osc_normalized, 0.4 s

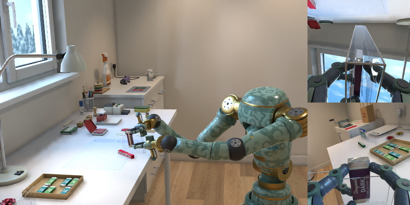R 553 -293 163, 93 35 -5, 34 -92 -19, 19, tips 0 -14 95, 0 15 96. L 548 -267 115, 38 -90 -19, 92 38 2, 8, tips 0 10 95, 0 -9 95. Camera 1321 1050 636, -54 -81 -22, -83 56 -3

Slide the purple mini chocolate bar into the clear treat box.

[0.000, 0.000, 0.000, 0.000, 0.000, 0.000, 0.18, 0.000, -0.073, 0.011, 0.000, 0.080, 0.015, 0.000, 0.000, 0.000, 0.000, 0.000, 0.000, 1.00, 0.000, 0.000, 0.000, 0.000, 0.000, 0.000]
